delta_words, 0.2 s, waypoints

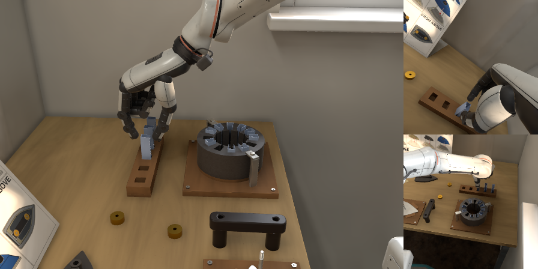R -122 425 784, -7 100 0, -100 -7 4, 15, tips 21 40 176, 22 91 178, 9 62 105, -14 57 94, -30 56 85. Base. Camera 518, 0 48 88, 100 -1 0

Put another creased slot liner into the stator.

R down 5 tipaway 0 close 6t500504500i501494500m500500500r500500500l501500499 B501500500
